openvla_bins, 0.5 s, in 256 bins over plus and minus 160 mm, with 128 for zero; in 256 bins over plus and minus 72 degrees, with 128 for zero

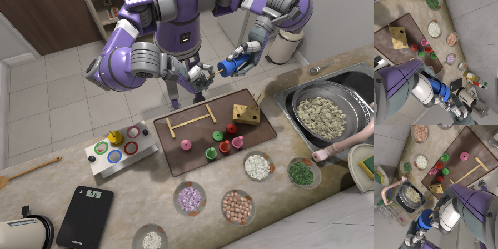R 85 -156 584, 89 -38 23, 5 59 80, 0, tips 18 38 106, 19 52 108, 6 45 63, -10 43 56. L 137 -181 591, -87 48 -9, -27 -63 -73, 32, tips 15 -23 124, 24 -69 125, 6 -70 125, -10 -43 55. Base. Camera 855, -2 -44 -90

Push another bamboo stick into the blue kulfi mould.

128 128 128 128 128 128 236 125 76 151 127 183 152 126 170 178 128 127 135 128 128 128 128 128 128 44 128 128 128 128 128 128 128 128 128 128 128 128 128 128 128
